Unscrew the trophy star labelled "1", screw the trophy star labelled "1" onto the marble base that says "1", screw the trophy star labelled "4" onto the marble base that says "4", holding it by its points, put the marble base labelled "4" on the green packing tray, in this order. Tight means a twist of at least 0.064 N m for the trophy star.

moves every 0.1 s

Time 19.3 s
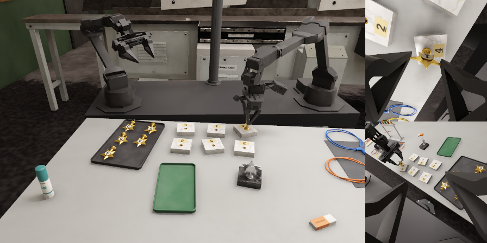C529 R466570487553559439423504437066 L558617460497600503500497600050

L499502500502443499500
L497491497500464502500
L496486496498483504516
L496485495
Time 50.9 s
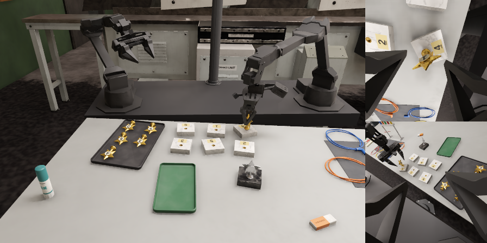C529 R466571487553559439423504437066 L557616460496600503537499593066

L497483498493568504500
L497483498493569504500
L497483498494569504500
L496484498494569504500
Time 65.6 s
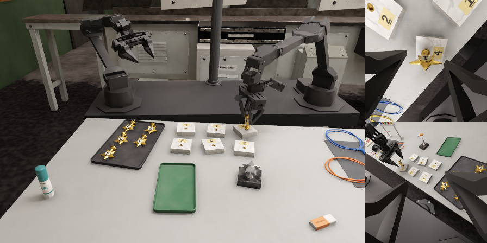C529 R466571487553559439423504437066 L557616460495600503489497599066

L497484498494568504500
L497484498494569504500
L497484498494569504500
L497484498493569504500
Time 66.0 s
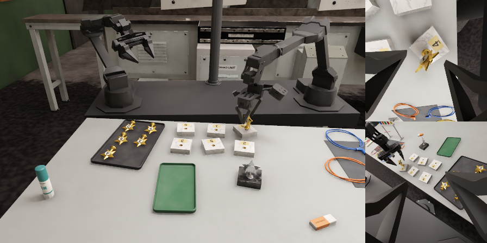C529 R466571487553559439423504437066 L557616460495600503563501578066

L497484498493568504500
L497484498493568504500
L498484498493568504500
L498484498493569504500
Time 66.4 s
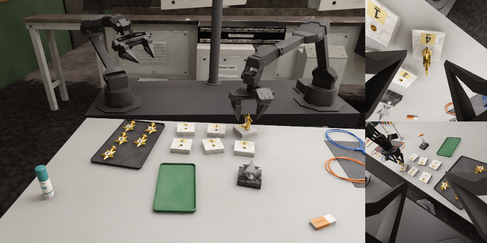C529 R466571487553559439423504437066 L557616460495600502599504511066

L498484498494569504500
L498484498494569503500
L498485498494569503500
L498485497493568504500
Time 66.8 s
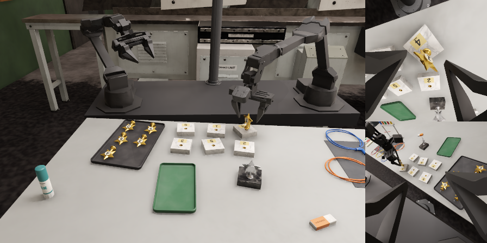C529 R466571487553559439423504437066 L557615460496600503577505436066

L497485497494557504500
L497485497495536504500
hold
L498485497497505503500
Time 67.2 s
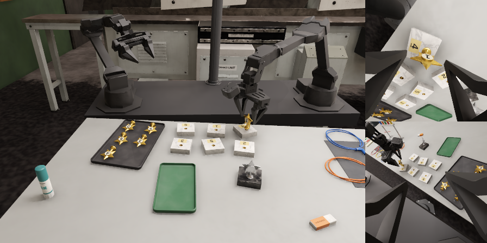C529 R466571487553559439423504437066 L557615460495600502545504411066

hold
hold
L498485498498500503460
L498485498498500503460
L498485498498500503460
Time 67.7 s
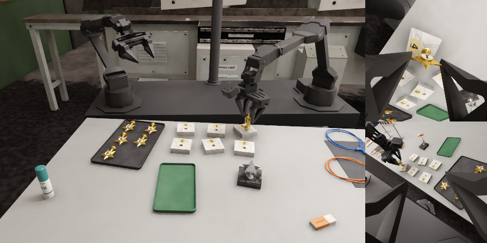C529 R466571487553559439423504437066 L557615460495600502545504411049

L498485498498500503490
L500491499499500501490
L502501501500500499490
L504506502502488497500
L504507502503466497500
L503507502503446496500
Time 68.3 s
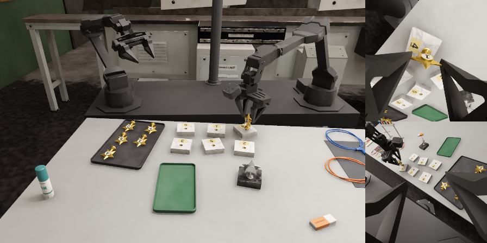C529 R466571487553559439423504437066 L557616460496600502551504414049

L503507502503435496500
L503507503504432496500
L502507503504431496500
L502507503504431496500
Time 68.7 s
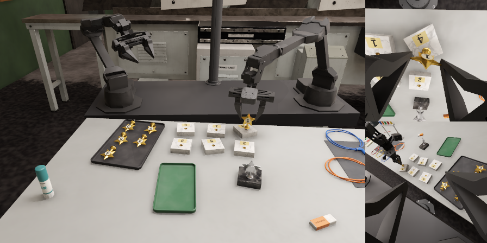C529 R466571487553559439423504437066 L558616460496600502598504479049

L501507503504431496500
L501507503504432497500
L501507503504432497500
L501507503504431497500
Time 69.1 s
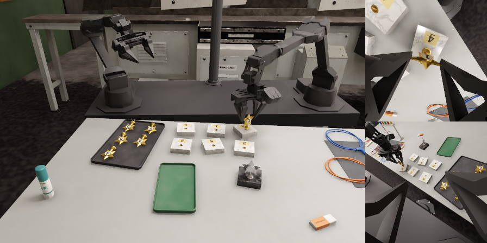C529 R466571487553559439423504437066 L558616460496600502584502555049

L501507503504431497500
L501507502504431497500
L501507502503431497500
L501507502503431497500
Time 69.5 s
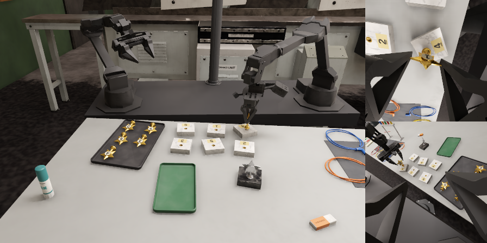C529 R466571487553559439423504437066 L558616460496600503520498598049

L501507502503431497500
L499501501502443499500
L497490499500464502500
L496485498498483504517
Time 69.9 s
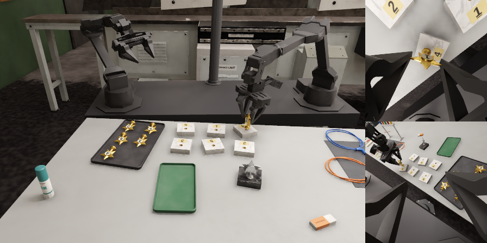C529 R466571487553559439423504437066 L558616460496600503458496591049

L496484498
hold
hold
hold
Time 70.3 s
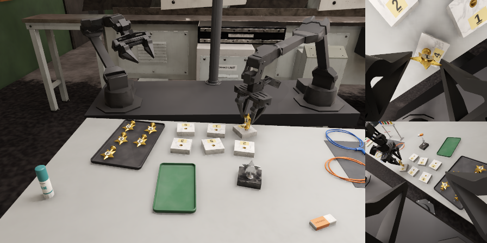C529 R466571487553559439423504437066 L558615460496600503451496587053

hold
hold
hold
L497484499497512503500
L497484499496534504500
